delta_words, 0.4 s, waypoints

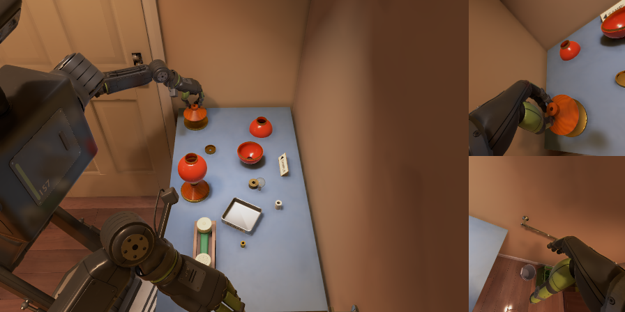R -45 665 241, 0 100 0, 96 0 -29, 96, tips 15 -12 123, 21 106 124, 4 106 125, -13 107 122, -28 104 102. L -154 964 1123, 2 100 8, -92 5 -39, 15, tips 13 -29 124, 24 -63 126, 6 -55 123, -10 -43 56, -22 -42 51. Base. Camera 1054, 1 75 66, 100 -1 0

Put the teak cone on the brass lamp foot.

R right 0 tipaway 0 L down 10 tipaway 0 close 15t503490498i499511497m500500500r500500500l500500500 B500500500
